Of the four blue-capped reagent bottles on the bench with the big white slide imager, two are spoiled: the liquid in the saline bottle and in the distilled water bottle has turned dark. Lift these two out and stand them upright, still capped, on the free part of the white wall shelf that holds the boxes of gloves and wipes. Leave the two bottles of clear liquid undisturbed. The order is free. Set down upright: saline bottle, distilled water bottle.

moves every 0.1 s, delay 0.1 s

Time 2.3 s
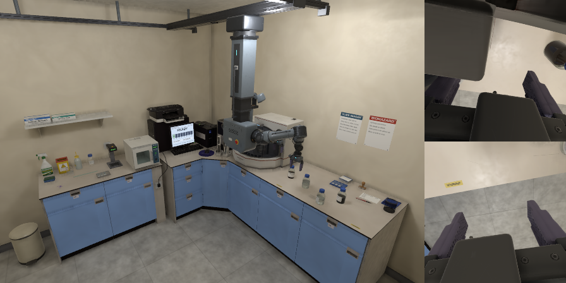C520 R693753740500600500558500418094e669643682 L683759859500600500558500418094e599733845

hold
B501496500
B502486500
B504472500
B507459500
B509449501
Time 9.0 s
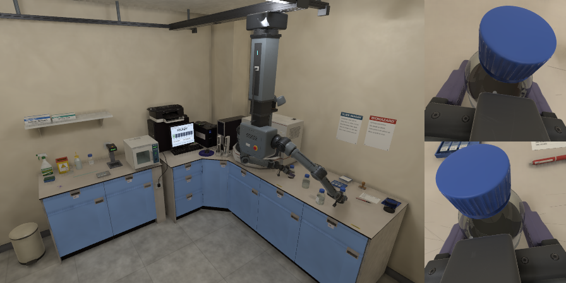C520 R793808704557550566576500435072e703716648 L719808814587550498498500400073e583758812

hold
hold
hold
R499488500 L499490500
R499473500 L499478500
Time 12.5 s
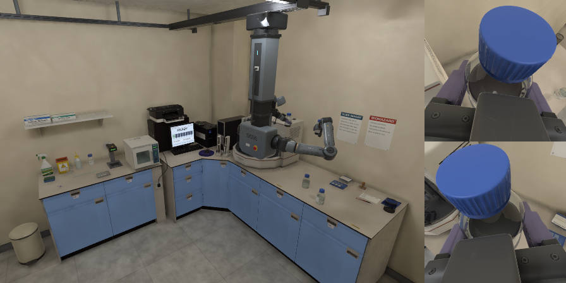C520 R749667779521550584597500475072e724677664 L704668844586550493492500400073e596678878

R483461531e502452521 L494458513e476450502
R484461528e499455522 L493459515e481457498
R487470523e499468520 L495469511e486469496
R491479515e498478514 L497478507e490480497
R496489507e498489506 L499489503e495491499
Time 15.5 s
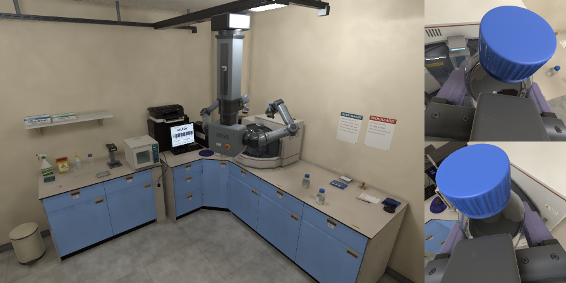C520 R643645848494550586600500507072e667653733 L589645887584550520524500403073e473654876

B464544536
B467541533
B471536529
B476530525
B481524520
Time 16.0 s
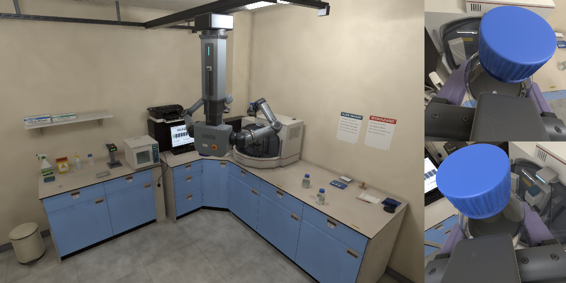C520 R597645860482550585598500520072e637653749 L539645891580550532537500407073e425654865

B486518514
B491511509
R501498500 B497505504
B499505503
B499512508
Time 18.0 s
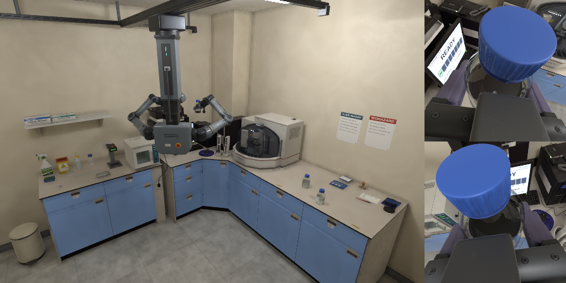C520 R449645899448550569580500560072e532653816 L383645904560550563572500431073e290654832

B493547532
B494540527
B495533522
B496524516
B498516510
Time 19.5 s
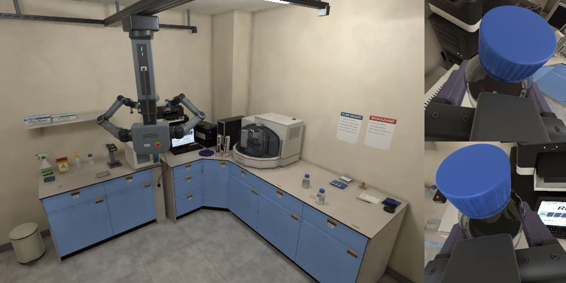C520 R362645908433550555563500577072e462653847 L296645896543550575587500451073e224654804

B522560542
B523562543
B524563544
B524563545
B523563544
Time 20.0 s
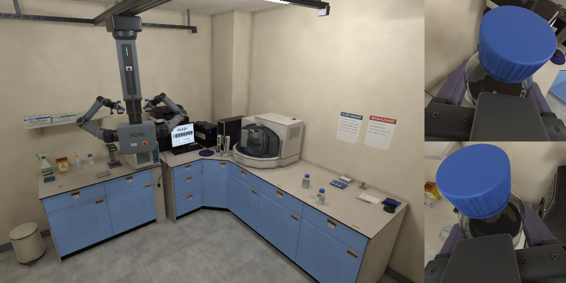C520 R301645912425550543550500587072e411653868 L239645889530550581594500466073e183654787

B522561542
B521557540
B520552537
B519547534
B516541530
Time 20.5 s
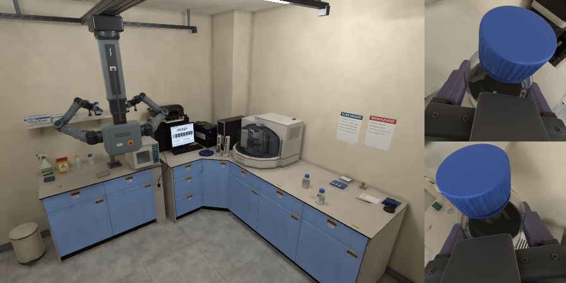C520 R243645906419550531535500594072e358653880 L185645874517550585598500481073e146654763

B513535524
B511527519
B508519514
B505511508
hold
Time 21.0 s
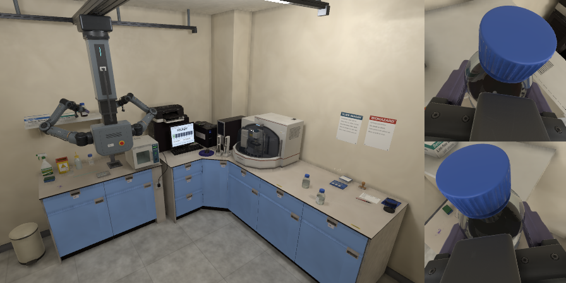C520 R211645899416550523527500596072e328653883 L156644861509550586599500490073e128654748

hold
hold
hold
hold
hold
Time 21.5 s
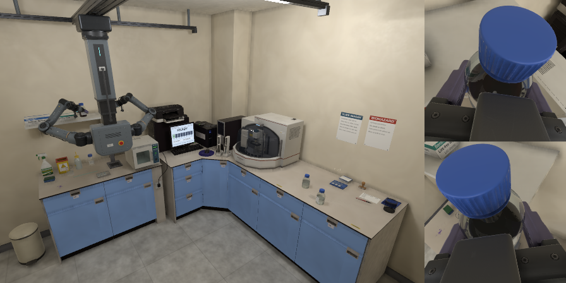C520 R210645898416550523527500596072e327653883 L155645861509550586600500490073e127654748

R487499506500501500500 L494500512500498500500
R473500513500503500500 L488500524500497500500
R462500519500504500500 L484500535500495500500
R456501521500505500500 L481501540500494500500
R454501522501505501500 L480501543501494500500
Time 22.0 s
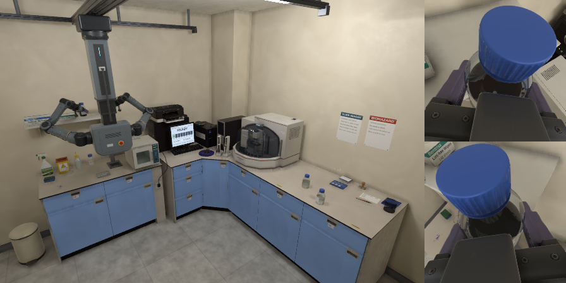C520 R200645903417550526530501595072e317651884 L151645870505551586600499495073e129653755

R453500523501506501500 L479501543501493500500
R453501523500506500500e457489492 L480503542500493500500
R455502522500505500500e458490490 L481506540500494501500
R465512518500505501500e469501494 L486513529501494501500
R476520512501504501500e481508498 L492520516501495500500
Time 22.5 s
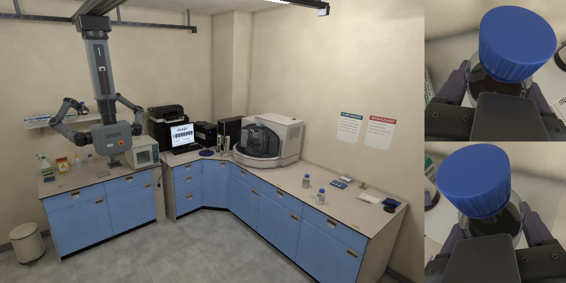C520 R174647916420550533539501592072e293647881 L140648894495551586600500506073e136650772

R488519506501503500500e492507500 L496517506
R496511502 L498508502500499500500
R499506501500501501500 L499504500500499500500
R500505500 L501505500
L500502500
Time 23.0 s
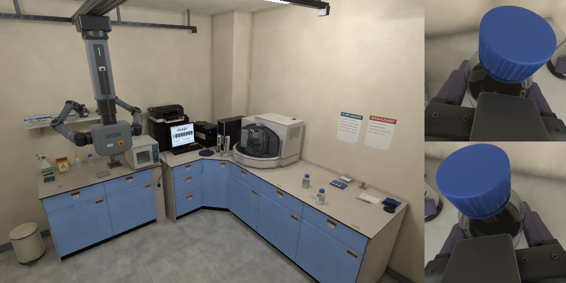C520 R167655919422550538543500590072e288650881 L138656898490551586599500511073e136654774

R500501500
hold
hold
R500499500 L500499500
hold
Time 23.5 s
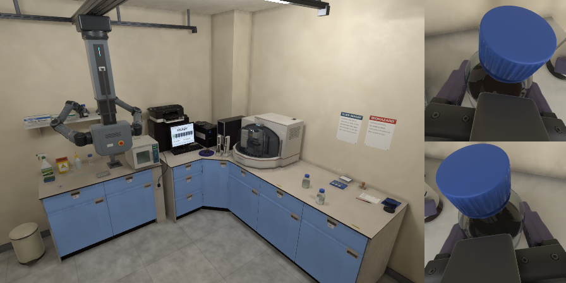C520 R167655919422549538544500590072e288651882 L138656898490550586599500511073e136654773

hold
hold
hold
hold
hold
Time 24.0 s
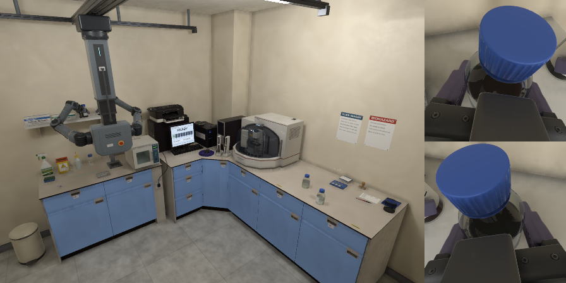C520 R167655919422550538543500590072e288650881 L138656898490551586599500511073e136654774

hold
R500500500500500500522 L500500500500500500521
hold
hold
hold
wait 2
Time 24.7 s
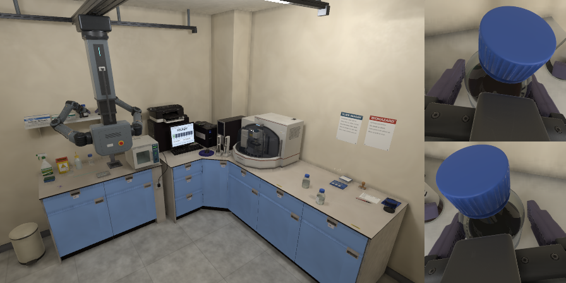C520 R167655919422549538543500590094e288650881 L138656898490550586599500511089e136654774

R503500499 L500500497
R514498494 L502498485
R526496488 L504496472
R536493483 L505494461
R542491480 L506491455500500500500
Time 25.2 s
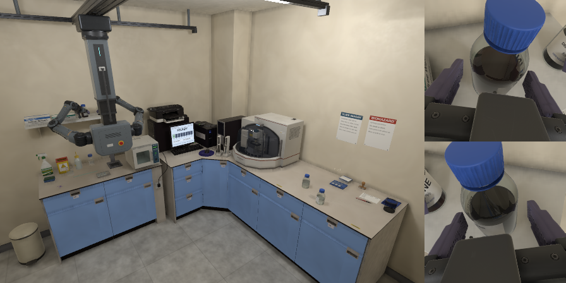C520 R175654915422549538544500590094e294651883 L139654889490550586599500512094e133655769

R544489479 L506489452
R542490479e535496500 L506490453
R535492483 L504492461e493497469
R525495488 L503494472e496494475
R512497494 L502497486e499495487
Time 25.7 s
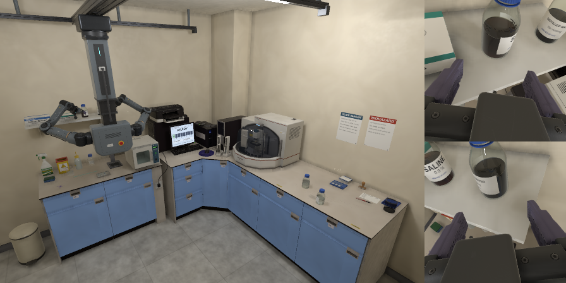C520 R197649905422549538544500590094e313651884 L141649866490550586599500512094e127655751

hold
R500500500
hold
hold
hold
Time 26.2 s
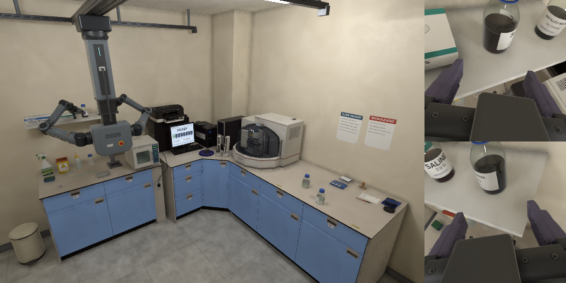C520 R199649904422549538544500590094e316651884 L142649864490550586599500512094e127654748

hold
hold
hold
hold
hold
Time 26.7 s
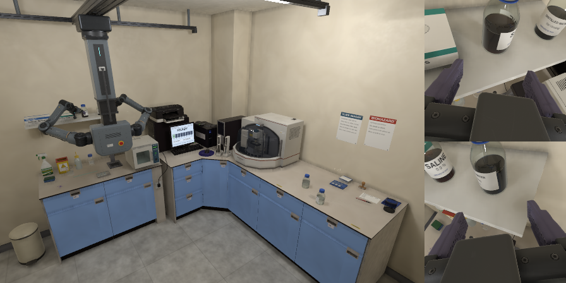C520 R199649904422550538544500590094e316651884 L142649864490550586599500512094e127654748

done
